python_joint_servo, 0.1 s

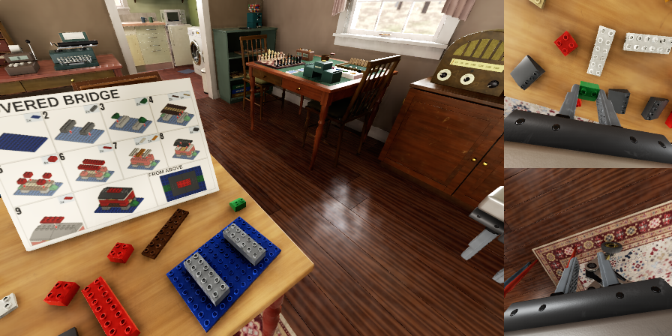R joints 99 125 -94 135 -91 96 -92, 183 -446 72, 0 0 -100, -98 -22 0, 33. L joints 100 116 -93 135 -89 97 45, 215 421 82, 0 0 -100, 44 -90 0, 30. Torso joints 302. Base. Camera 123 -24 408, 76 -22 -62, -28 -96 0
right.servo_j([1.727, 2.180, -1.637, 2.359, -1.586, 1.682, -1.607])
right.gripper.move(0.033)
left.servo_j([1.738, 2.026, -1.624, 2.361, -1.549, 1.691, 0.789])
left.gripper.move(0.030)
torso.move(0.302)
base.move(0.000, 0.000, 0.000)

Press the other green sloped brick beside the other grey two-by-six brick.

right.servo_j([1.727, 2.186, -1.638, 2.360, -1.587, 1.679, -1.612])
left.servo_j([1.736, 2.021, -1.624, 2.360, -1.550, 1.691, 0.793])
left.gripper.move(0.020)
base.move(0.000, 0.000, 0.050)
